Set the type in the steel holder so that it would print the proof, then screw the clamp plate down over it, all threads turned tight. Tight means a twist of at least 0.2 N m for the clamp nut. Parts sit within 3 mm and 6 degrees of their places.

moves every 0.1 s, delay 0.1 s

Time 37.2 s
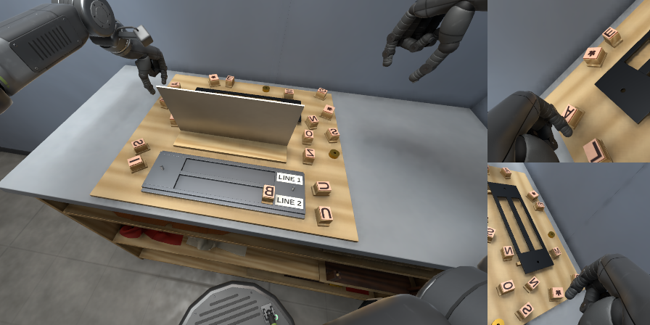C553 R571541337500600500454500589025t515519625i515574625m506543574r490540566l478539560e628541275 L439582380500600499468499405025t515481624i515426626m506457574r490460566l478461559e414538282 E483545

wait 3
R497498498 L498498497
R496497498
hold
hold
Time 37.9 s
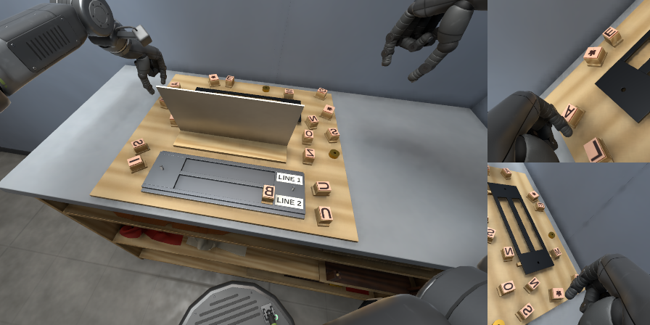C553 R570540337500600500454500589025t515519625i515574625m506543574r490540566l478539560e628540275 L439582380500600499468499405025t515481624i515426626m506457574r490460566l478461559e413538282 E483545

L500499498
hold
L500500498
L502508498
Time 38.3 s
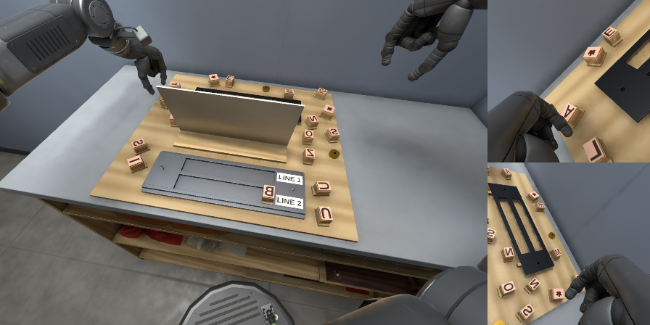C553 R570540337500600500454500589025t515519625i515574625m506543574r490540566l478539560e628540275 L439582380500600499468499405025t515481624i515426626m506457574r490460566l478461559e413538282 E483545

L505516499501499500500
L505519499
L504518498
L502514498
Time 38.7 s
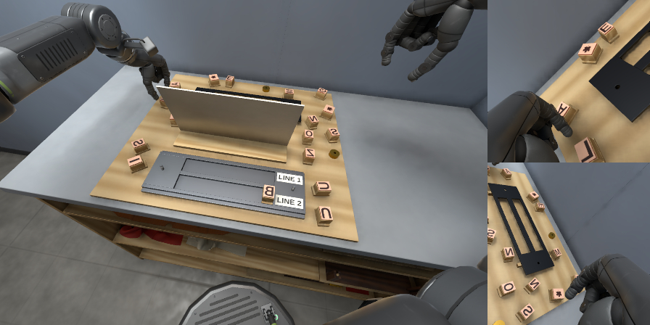C553 R570540337500600500454500589025t515519625i515574625m506543574r490540566l478539560e628540275 L441589380500600500468500405025t515481624i515426626m506457574r490460566l478461559e412541282 E483545

L501511499t500498500i500502500
L499506499t500494499i500506499m500500499r500500499
L499502499t500497500i500503500m500499500r501500500
Lt500496500i500505499m500500499r500500499
